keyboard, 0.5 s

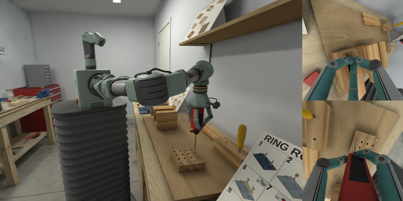R 210 259 625, 1 100 2, -100 1 6, 33, tips 0 -20 144, 28 1 143, -20 16 146. L 117 301 1259, 39 70 -60, 38 -72 -58, 0, tips 0 10 146, 5 -2 144, -8 -1 146. Base. Camera 462, 0 22 97, 100 1 0

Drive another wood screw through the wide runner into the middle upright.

R> d1 f1 w2 x15
